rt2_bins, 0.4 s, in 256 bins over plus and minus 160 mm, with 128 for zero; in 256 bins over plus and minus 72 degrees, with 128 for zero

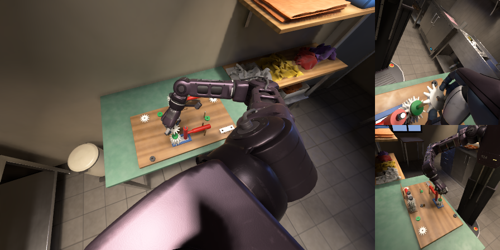R 353 -169 165, 0 -1 -100, -24 97 0, 24, tips 13 14 91, 13 64 91, 5 37 57, -8 35 51, -18 34 46. Base. Head -39 62. Camera 102 -43 711, 37 -30 -88, -64 -77 0

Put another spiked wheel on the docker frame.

0 128 129 127 128 128 129 188 128 128 128 128 128 128 128 128 128 128 128 128 128 128 128 128 128 128 128 128
